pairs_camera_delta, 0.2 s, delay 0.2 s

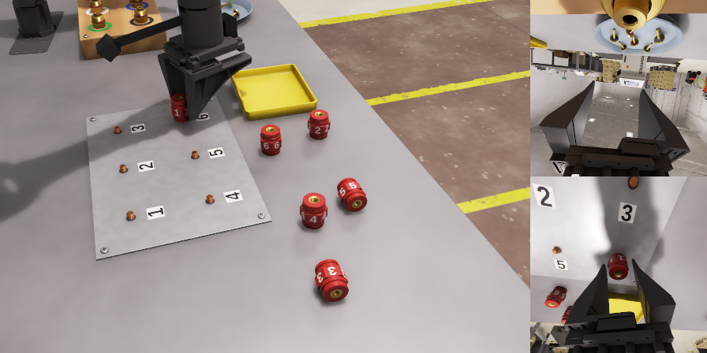R -118 -102 785, 2 77 64, -62 -49 61, 43. L -154 -395 1021, 90 32 31, -2 -68 74, 75. Camera 435, -2 -78 -63

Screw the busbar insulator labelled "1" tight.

R: position x=-1 y=+2 z=+2 rotation rx=-1.4 ry=-39.1 rz=-32.1 grip=-1 | L: rotation rx=+0.0 ry=+0.1 rz=+0.0
